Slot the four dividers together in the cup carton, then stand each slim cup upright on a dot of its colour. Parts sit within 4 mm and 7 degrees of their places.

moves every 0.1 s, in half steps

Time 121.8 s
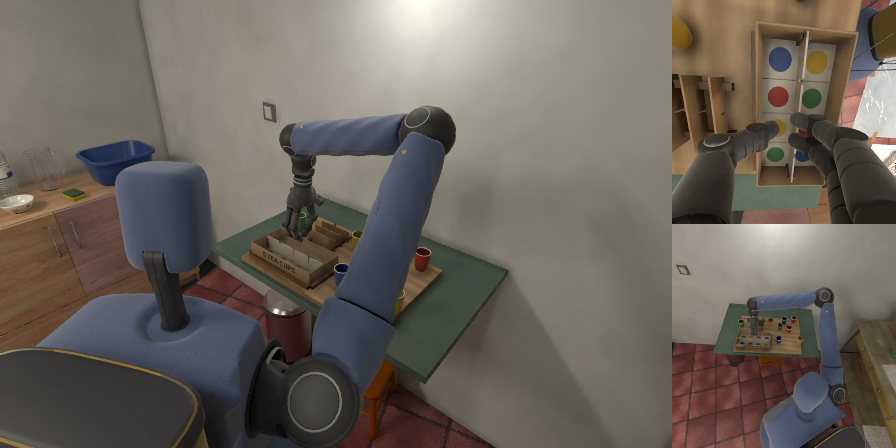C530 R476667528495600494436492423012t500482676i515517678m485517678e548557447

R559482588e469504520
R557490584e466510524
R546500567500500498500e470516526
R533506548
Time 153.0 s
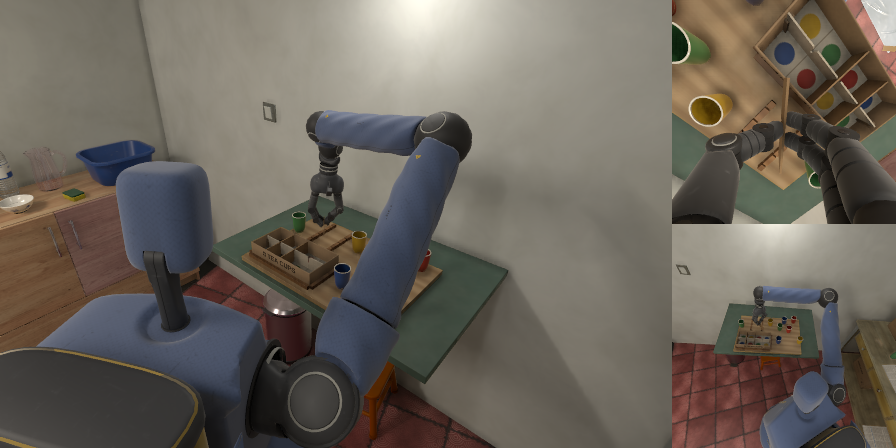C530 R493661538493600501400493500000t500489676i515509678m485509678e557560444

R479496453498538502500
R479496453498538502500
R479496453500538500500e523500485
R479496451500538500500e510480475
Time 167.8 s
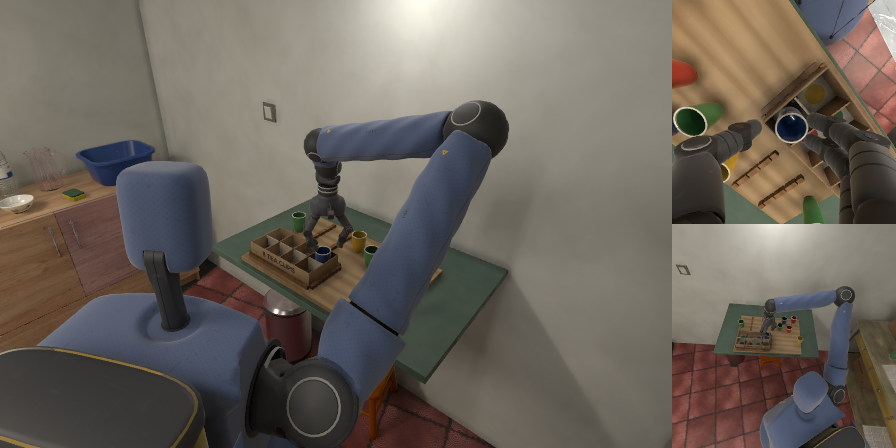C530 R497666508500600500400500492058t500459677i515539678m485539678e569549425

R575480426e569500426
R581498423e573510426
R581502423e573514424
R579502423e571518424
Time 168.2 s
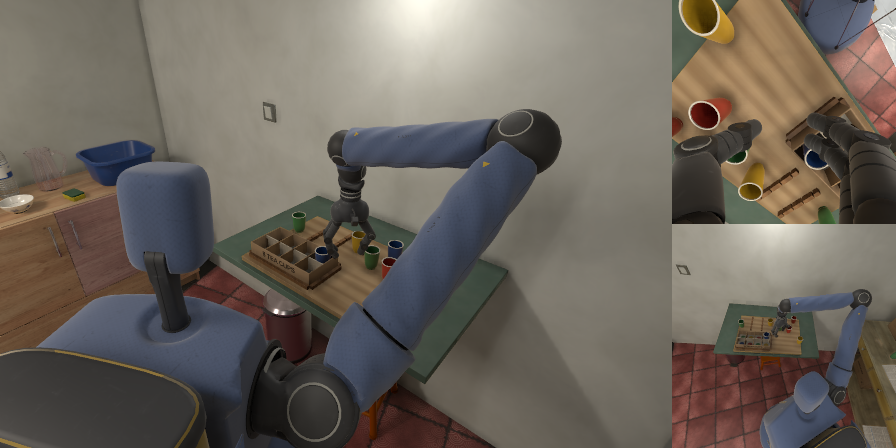C530 R513662493500600501400500491058t500459677i515539678m485539678e584550408

R579502421e569522420
R579502423e567526418
R579502423e563528416
R577502425e559532413
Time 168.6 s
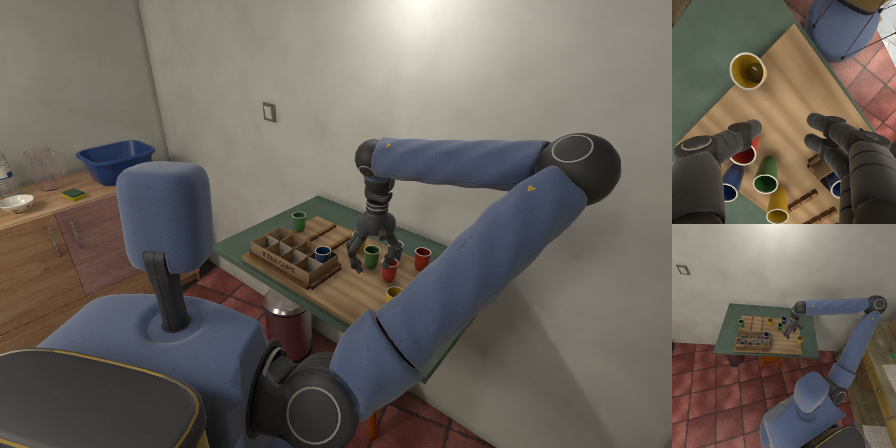C530 R532663475499600501400499492058t500459677i515539678m485539678e599555389

R573502426e553534419
R560508440
R545514457
R523518477
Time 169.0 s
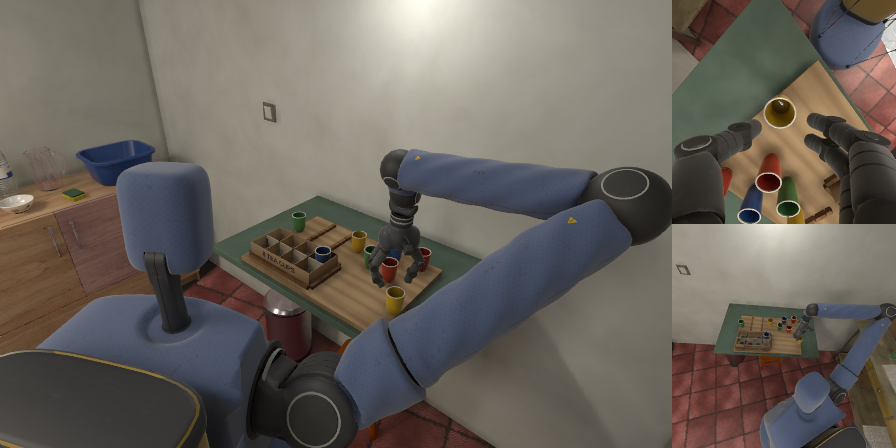C530 R545665463499600501400499491058t500459677i515539678m485539678e609563374

R507516490
R498510496
hold
hold
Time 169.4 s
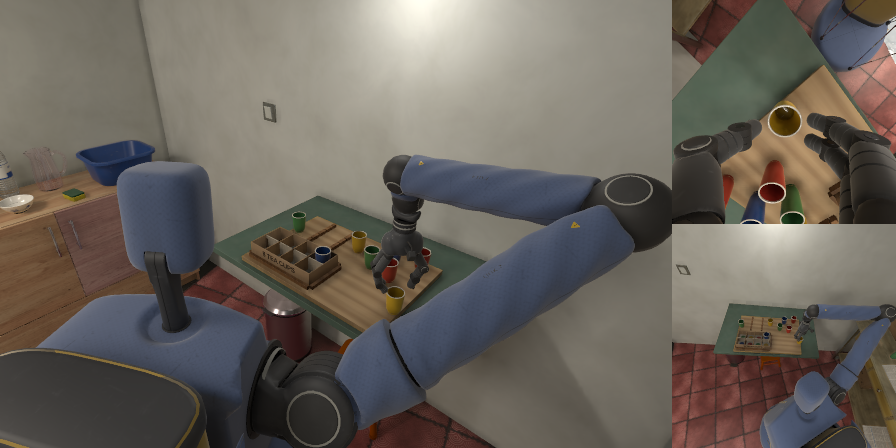C530 R547668461500600500400500492058t500459677i515539678m485539678e610564374

hold
hold
hold
R496512498
R496528498e506512506
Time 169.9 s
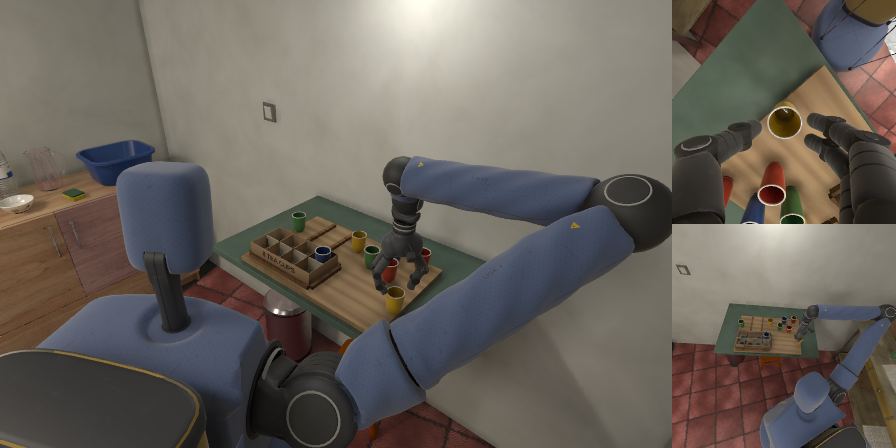C530 R547670460500600500400500492058t500459677i515539678m485539678e611565374

R498530498e508514506
R498520498
R498510498
hold
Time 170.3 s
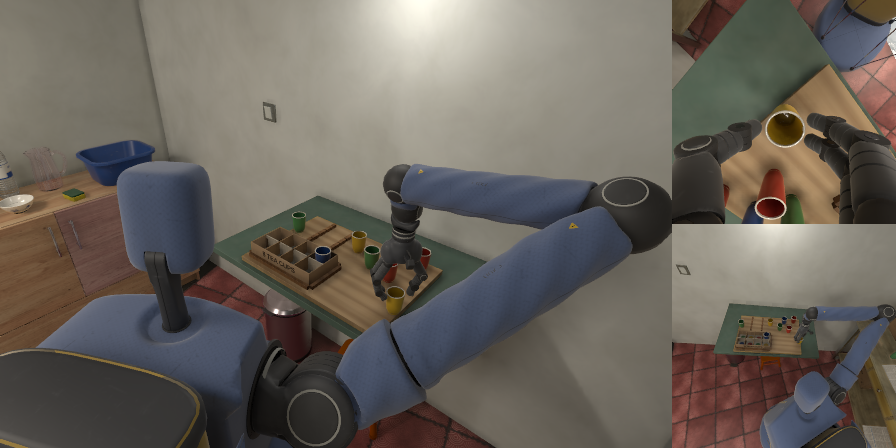C530 R547674460500600500400500491058t500459677i515539678m485539678e611566376

hold
R496496498
Rt500504500i500496500m500496500
Rt500505500i500495500m500495500
Rt500505500
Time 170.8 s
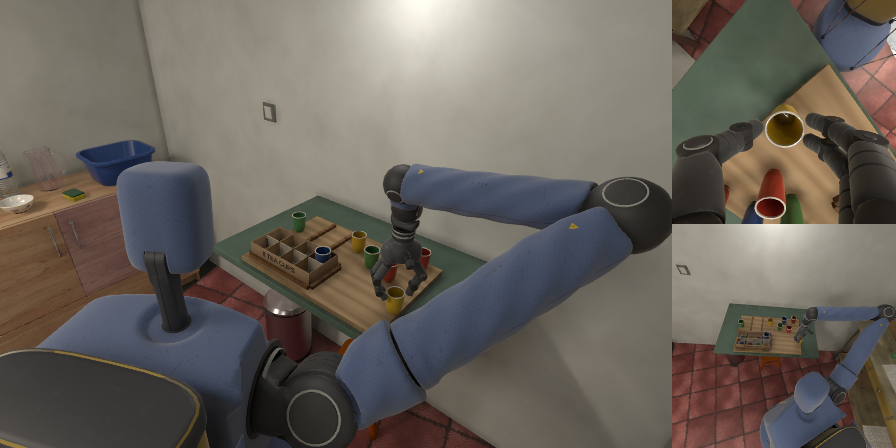C530 R547674460500600500400500492052t500462677i515536678m485536678e611566375

Rt500505500i500495500m500495500
Rt500501500i500495500m500500501
Rt500501500i500500501m500499500
Rt500506498i500498499m500496499
Rt500511497i500494498m500493498
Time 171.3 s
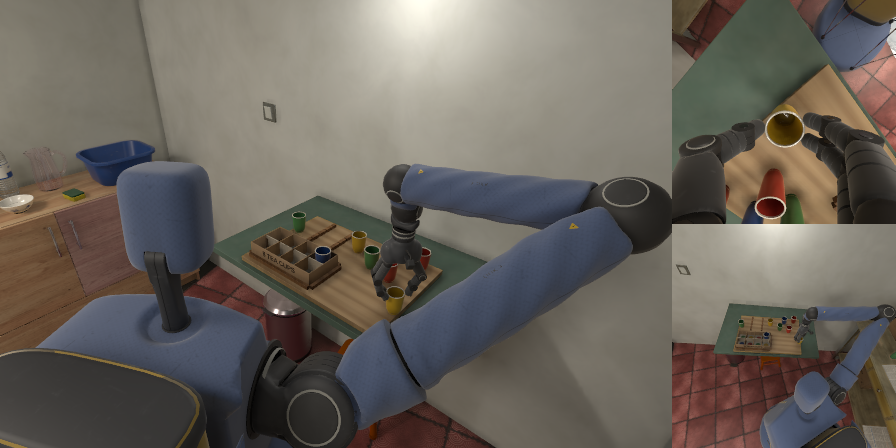C530 R547674460500600500400500492048t500464677i515534679m485535678e611566375

R498496500t500513497i500491498m500491498
R498482498i500491498m500491498
R496462500t500512497m500490498
R490434501i500491498e485474487
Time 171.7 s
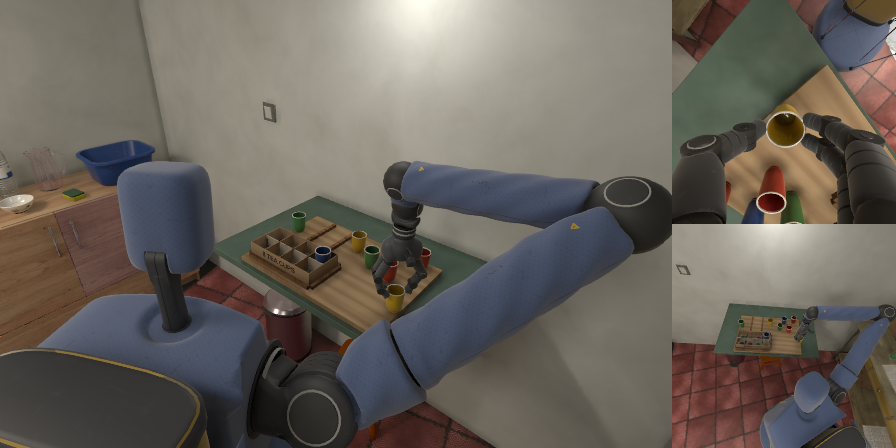C530 R547672460500600500400500492046t500466676i515533678m485534678e611565374

R480414507e473458490
R455416521e459450514
R432434538e449452543
R413462549e444458567
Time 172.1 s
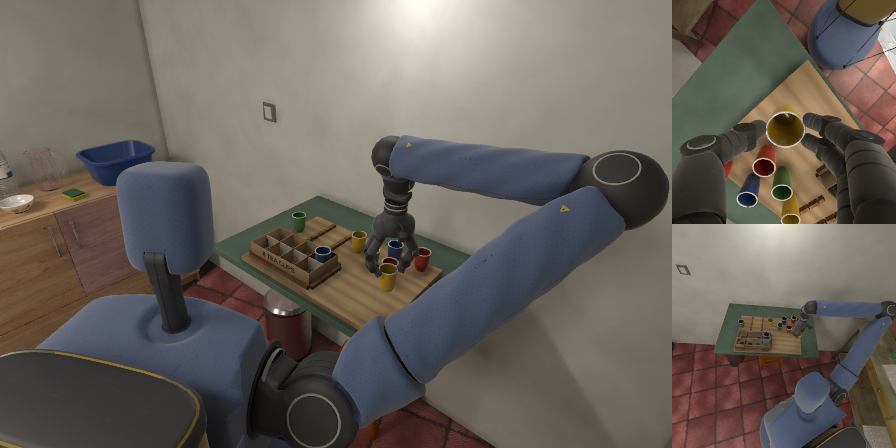C530 R539655465500600500400500492045t500466676i515533678m485534678e602554377

R407484552e443466577
R403496552e445474581
R403498552e445482579
R403500552e443486579
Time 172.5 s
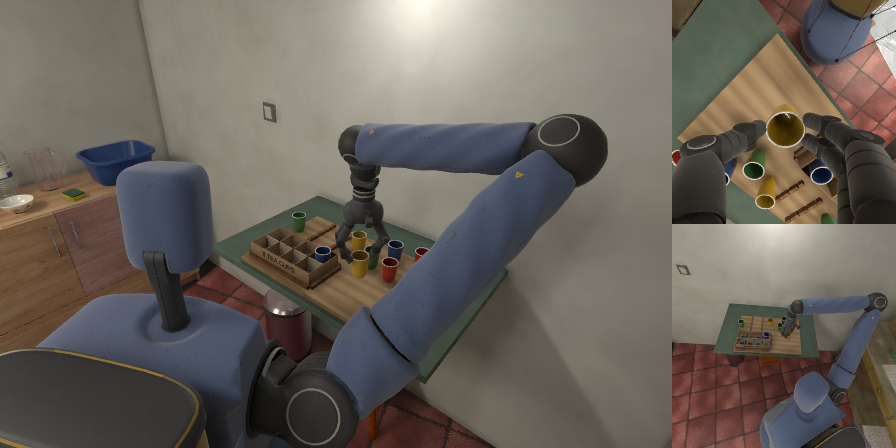C530 R519653477501600499400501492045t500466676i515533678m485534678e589547395

R403500552e439488578
R403500552e439490576
R403500552e437494574
R407500550e436496570
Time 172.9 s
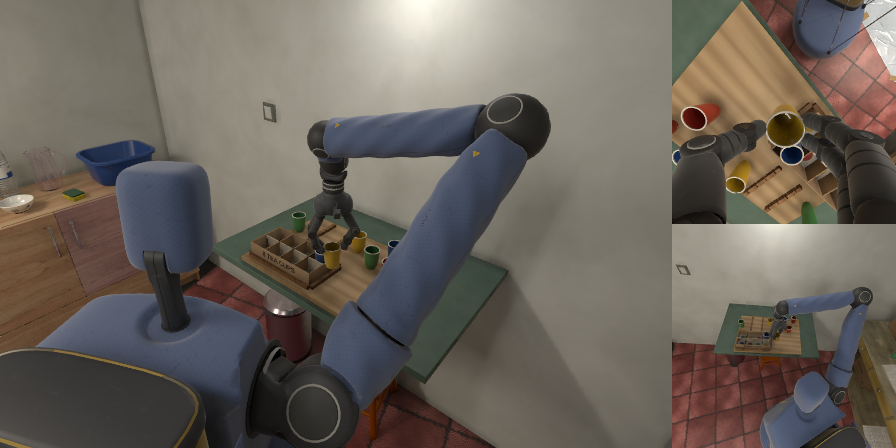C530 R499654488501600499400501492045t500466676i515533678m485534678e573543411

R413502547e440500564
R428506538e453506555
R446512527e467510542
R471516514
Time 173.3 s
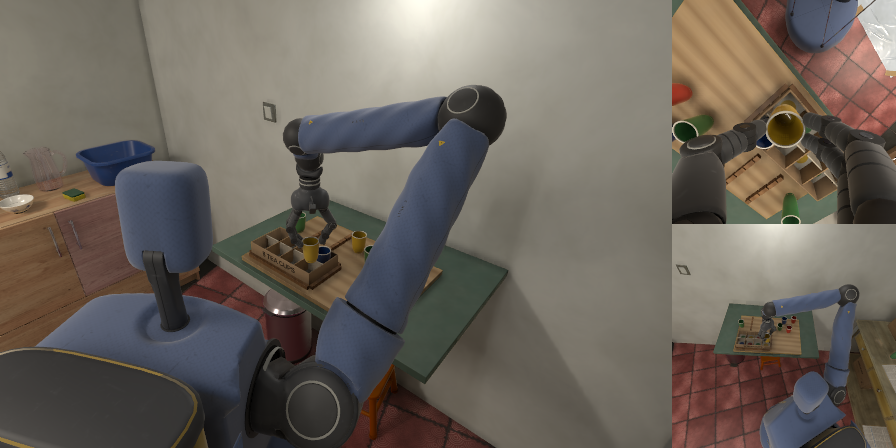C530 R483656497501600500400501492045t500466676i515533678m485534678e561543423

R490516503
R498508498
R498500498
hold
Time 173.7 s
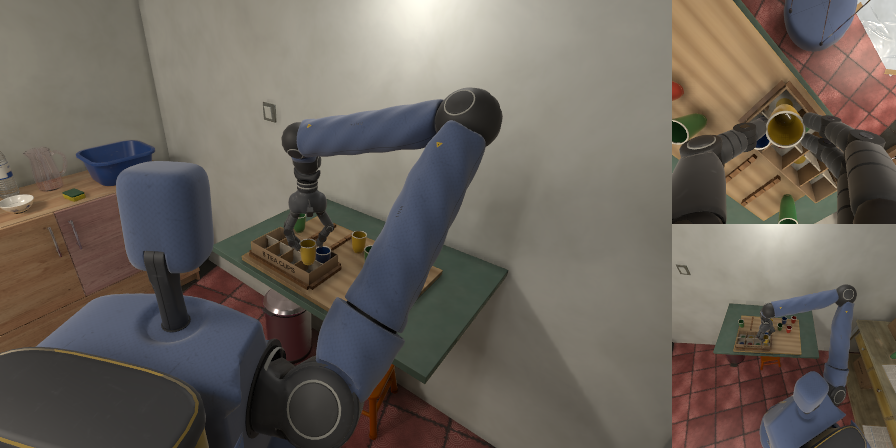C530 R482658498500600500400500492045t500466676i515533678m485534678e561544425

hold
hold
hold
R498512500
R498528500
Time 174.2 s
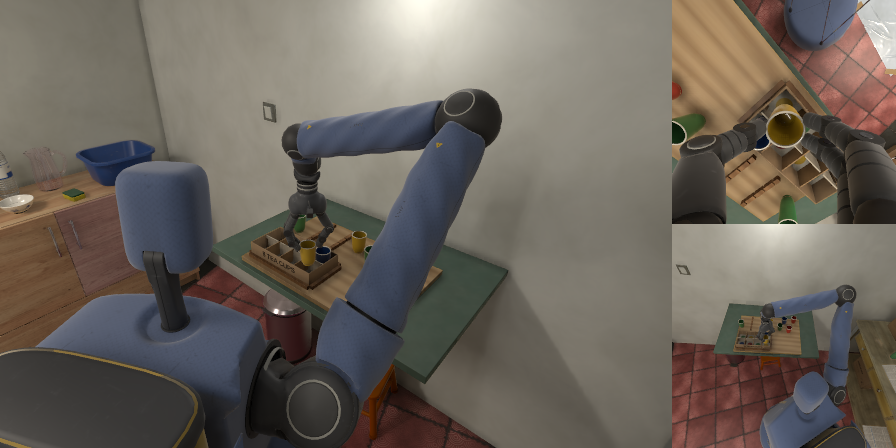C530 R482660498500600500400500492045t500466676i515533678m485534678e562545426

R498544500
R498550500
R498546498e505522520
R498538496
